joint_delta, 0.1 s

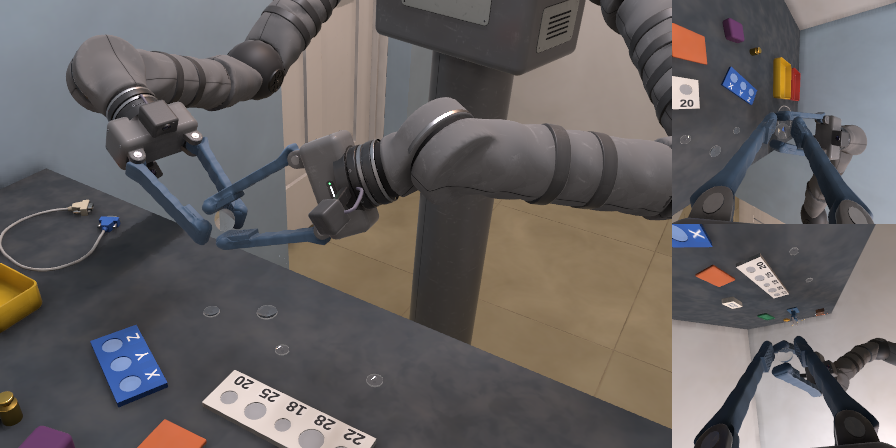R joints 51 -4 -19 63 -139 99 87, 644 125 995, 0 90 -43, -100 0 -2, 32. L joints 48 51 -48 99 -100 47 31, 649 150 1008, 51 -74 -43, -2 -51 86, 24. Camera 970 661 1389, -58 -61 -55, -73 69 0

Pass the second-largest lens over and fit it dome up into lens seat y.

R500500500500500500500514 L500500500500500500500498
